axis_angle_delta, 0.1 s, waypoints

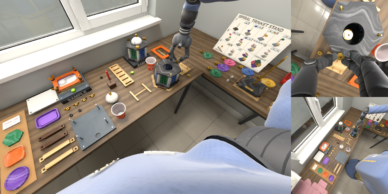R 712 -354 156, -1 0 -100, 60 80 0, 11, tips 0 -17 176, 15 16 177, -15 16 177. Base. Camera 126 -21 648, 55 -10 -83, -19 -98 0

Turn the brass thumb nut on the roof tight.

position: 0.0 0.2 0.0; rotation: 0.03 -0.01 -1.00 5.9; gripper: 0.0; thumb: 0.0 2.5 -1.2; index: 0.0 -1.8 -0.8; middle: 0.0 -1.9 -0.8
base: 0.0 0.0 0.0
